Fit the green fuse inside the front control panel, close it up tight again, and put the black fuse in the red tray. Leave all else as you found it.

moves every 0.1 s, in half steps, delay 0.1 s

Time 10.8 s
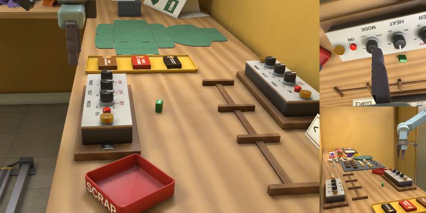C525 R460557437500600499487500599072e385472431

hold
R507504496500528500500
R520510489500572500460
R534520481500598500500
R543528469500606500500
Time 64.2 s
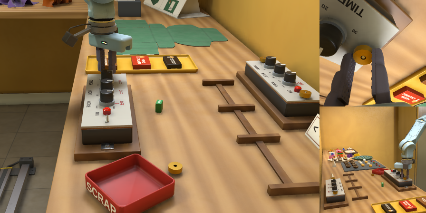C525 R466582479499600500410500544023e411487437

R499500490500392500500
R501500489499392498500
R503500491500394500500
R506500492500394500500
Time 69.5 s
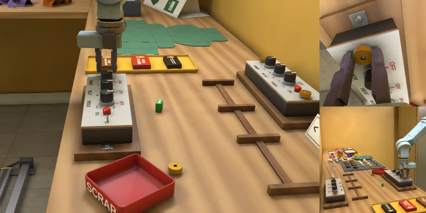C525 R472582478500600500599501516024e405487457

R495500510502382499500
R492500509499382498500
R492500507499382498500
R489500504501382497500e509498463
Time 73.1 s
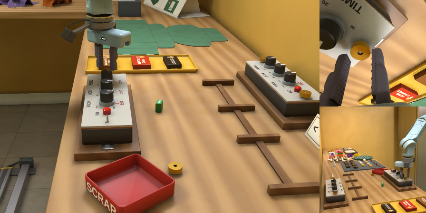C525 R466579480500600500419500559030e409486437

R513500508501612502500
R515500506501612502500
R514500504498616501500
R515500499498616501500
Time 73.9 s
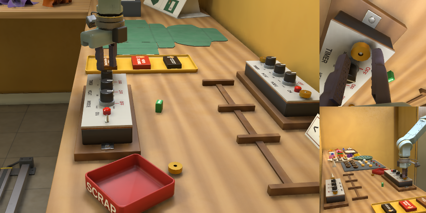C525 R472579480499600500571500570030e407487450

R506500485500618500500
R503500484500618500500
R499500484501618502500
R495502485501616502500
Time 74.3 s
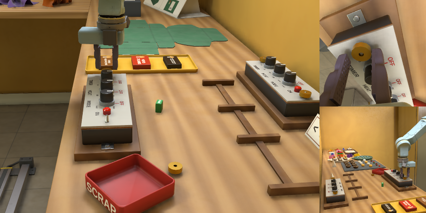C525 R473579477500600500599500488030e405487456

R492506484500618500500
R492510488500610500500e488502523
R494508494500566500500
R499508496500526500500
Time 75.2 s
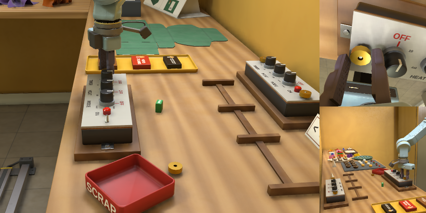C525 R471581474500600500555500416030e402488463

R501500508500450500500
R505500509500406500500
R506500511500386500500
R504500511499382498500
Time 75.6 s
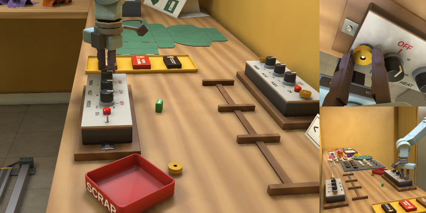C525 R471581476500600500581500442024e403487460

R502500512499382498490
R499500511500382500500
R496500512500380500500
R495500510499382498500
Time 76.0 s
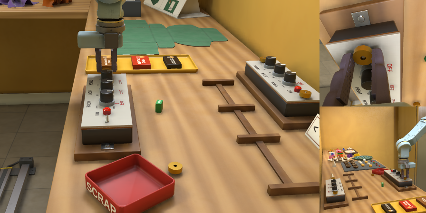C525 R472581478499600500596501527024e406487454

R492500509499384498500
R490500508502382499500
R489500504502380499500
R488500502500384500500e509498463
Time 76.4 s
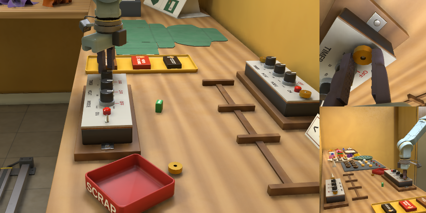C525 R470581480500600500539500592024e408487448

R489500499500386500500
R491500497502388499500
R490500495502386499500
R492500494500388500500
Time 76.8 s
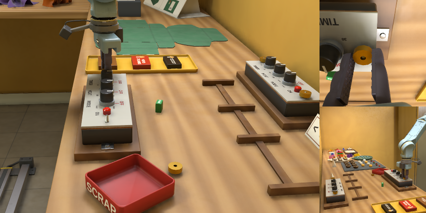C525 R467581480499600500454500589024e410486441

R493500492500388500500
R495500491502388499500
R499500490502390499500
R501500491500392500500
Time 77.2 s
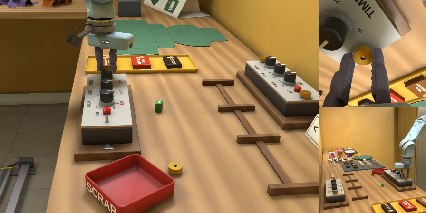C525 R466581478500600500403500524024e411487434

R503500491500392500500
R503502491500392500500
R506502492502392499500e517516463
R508502493502394499500e520518464
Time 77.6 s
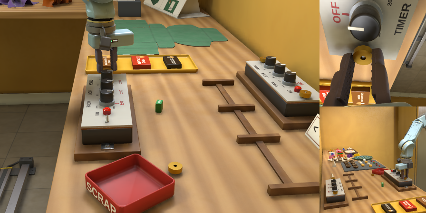C525 R466581476500600500416499446024e414489428

R507500496500406500500e518518473
R506496498500440500500
R502494499
hold
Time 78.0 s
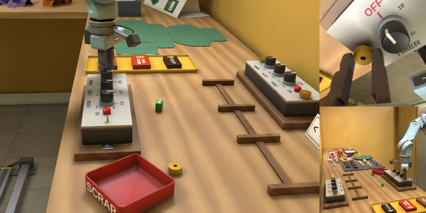C525 R468581475500600500466500406024e417492421

hold
hold
R494488508500544500500
R490478520500588500500
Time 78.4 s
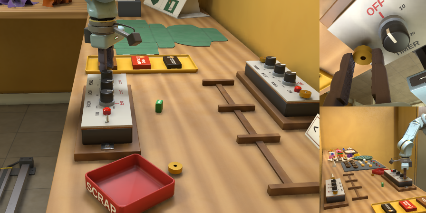C525 R468580475500600500463500407024e417492421

R487466538500604500500
R488462554502602499500
R490480560500598500500
R491502568500594500500
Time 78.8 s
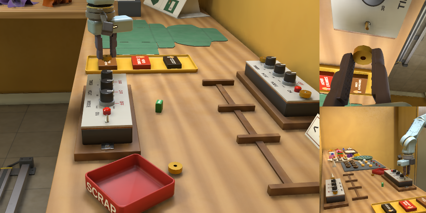C525 R465574483500600500409500458024e412487430

R495526567500590500500
R497548556500588500500
R500560544500588500500
R500564534500592500500
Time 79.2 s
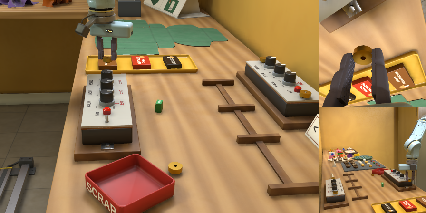C525 R464581496500600500403500525024e413490443

R501558523500592500500
R505552515500598500500
R508544512500600500500
R509530508500594500500e505514528
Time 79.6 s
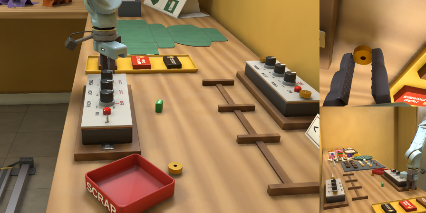C525 R465593501500600500444500583024e416495453

R508520504500580500500e502510520
R504510501500546500500e500506513
R502502499500514500510e499502504
R500500500501502502508
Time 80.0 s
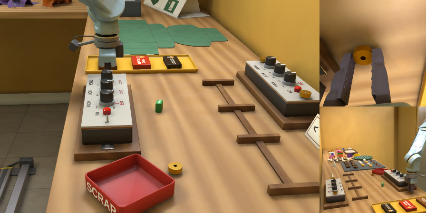C525 R466597502500600500487500599024e416497458

hold
R500500500
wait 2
R499482504
R499460504500500500504
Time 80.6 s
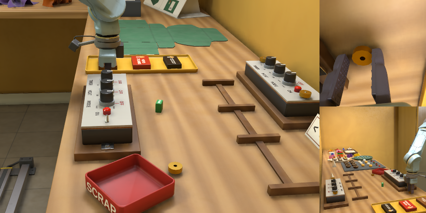C525 R466597502499600500488500599032e416497458

R500434494
R501418477
R503412446
R505422418
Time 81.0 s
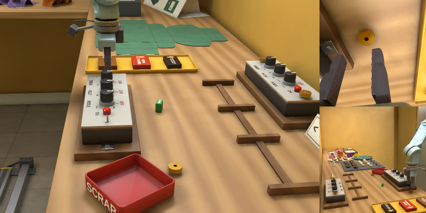C525 R466584500499600500488500599036e411492455

R508446396
R508468388
R508486388
R507496393
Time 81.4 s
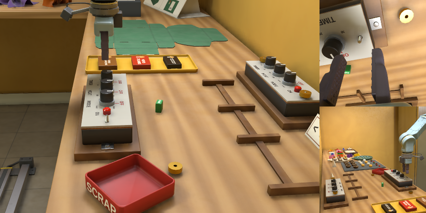C525 R468572480499600500488500599036e404483443

R506502408
R505502427
R505502450
R504502467
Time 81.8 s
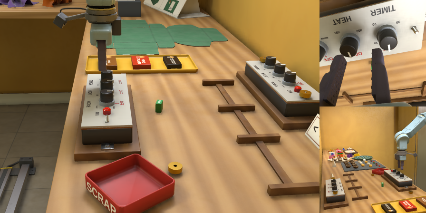C525 R469571459499600500488500599036e402480434

R501500485
R499500496
hold
hold
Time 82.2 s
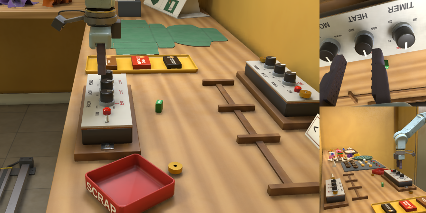C525 R469571455499600500488500599036e401480432

hold
R507508502499500498500
R513516502
R513526502
R509532501
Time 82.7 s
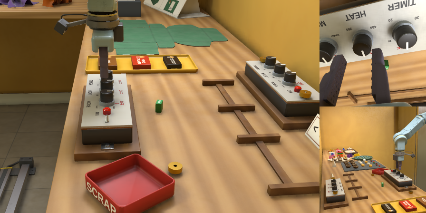C525 R471574455500600500488500599036e403481432

R504532501
R502528499
R499518498
R499512496
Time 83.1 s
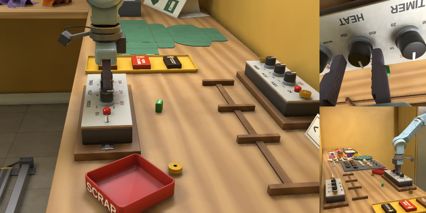C525 R472580455500600500488500599036e407484433

R501506496
hold
hold
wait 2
R500498500500500500464
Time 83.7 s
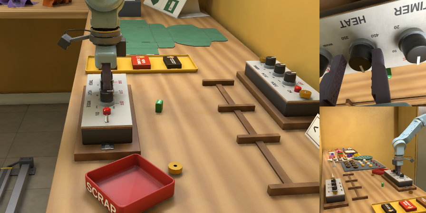C525 R472581454500600500488500599036e407484433

hold
R500500500
hold
hold
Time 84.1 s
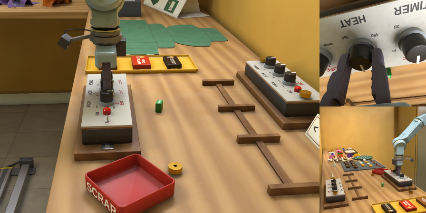C525 R472581454500600500488500599027e407484433

hold
R500500500
R500496500
R500492500
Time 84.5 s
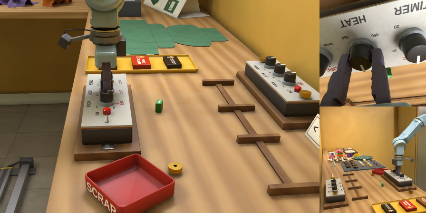C525 R472581454500600500488500599026e407484433

R500486500
R500486500
hold
hold
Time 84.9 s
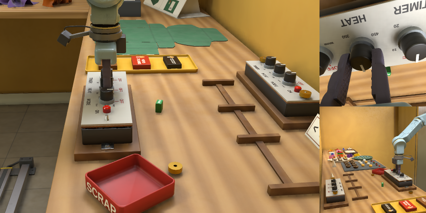C525 R472579454500600500488500599026e406483432

R500494500
hold
R500488500
R500476500
R500464500
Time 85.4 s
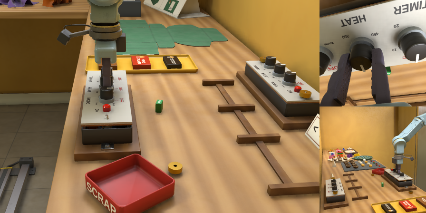C525 R472578454500600500488500599026e406483432

R502456499
R515456501
R537462503
R561474507
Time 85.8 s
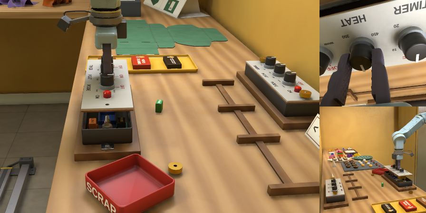C525 R473570455500600500488500599026e404481432

R577486511
R588494511
R590500511
R592506510
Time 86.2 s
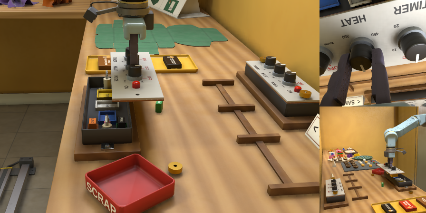C525 R489567457500600500488500599026e414490434

R590512511
R585520510
R575528509
R566530508
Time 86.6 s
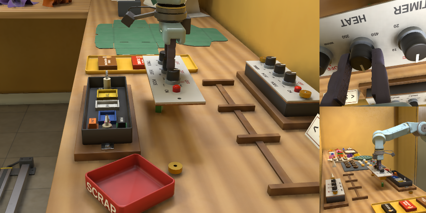C525 R509570459499600500488500599026e430507438

R557538507
R548546505
R528546503
R513540502
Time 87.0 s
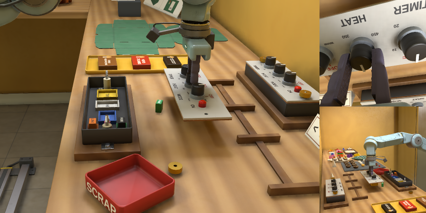C525 R521579460500600500488500599026e442527442

R504526501
R500516500
R498506501500500500500
R497502499500500500510
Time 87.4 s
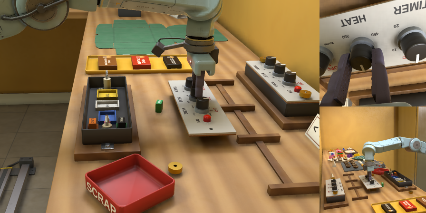C525 R523587461500600500488500599026e443532443

R499502498500500500509
hold
hold
hold
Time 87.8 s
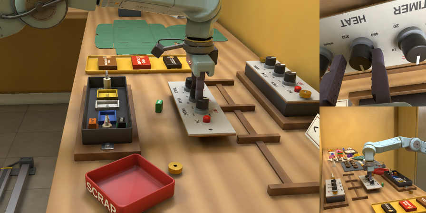C525 R523587461500600500488500599036e443531443

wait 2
R500498500
R499484503
R497466505
R485444499
R473432488500498500495
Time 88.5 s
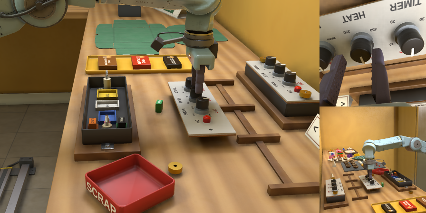C525 R522582461500600500488500599036e443531443

R456440476
R449464473
R442474471e450414462
R434480467
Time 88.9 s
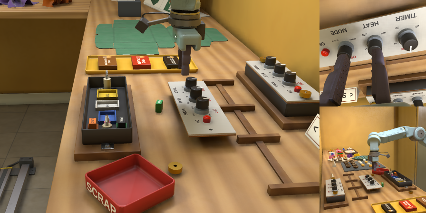C525 R513571456500600500487500599031e435513439

R424488460
R419494457
R409498452
R404502450
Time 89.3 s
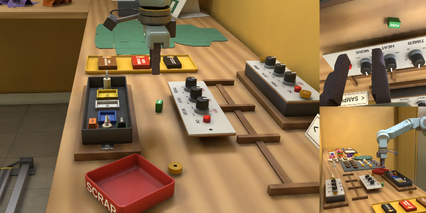C525 R496569447500600500487500599031e421495430

R404504450
R411506453
R426504461
R442504471
